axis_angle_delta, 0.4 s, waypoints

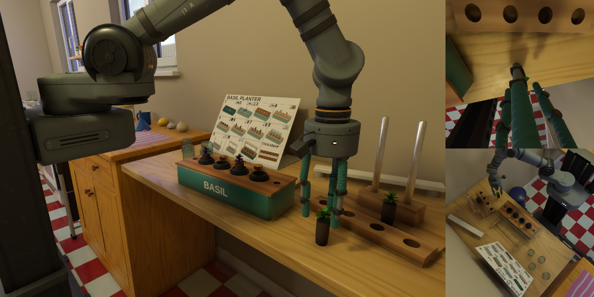R 381 -432 78, 1 0 -100, 52 -86 1, 56. Base. Camera -111 -639 370, 66 69 -28, 72 -70 -2

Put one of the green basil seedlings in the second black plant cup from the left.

position: 0.0 0.0 -1.3; rotation: -0.94 -0.15 -0.32 0.6
base: 0.0 0.1 0.0
